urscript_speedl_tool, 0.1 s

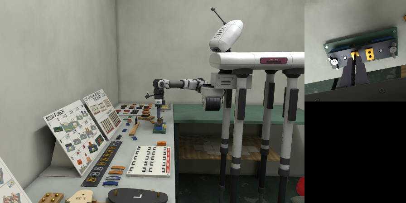R 43 415 1678, 0 100 0, 8 0 100, 5. Base. Camera 516, 0 18 98, 100 1 0

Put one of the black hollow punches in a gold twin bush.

speedl(in_tool([-0.001, -0.001, 0.019, 0.00, 0.00, 0.00]), a=5)
rq_move(255)
set_base([0.000, 0.000, 0.00])
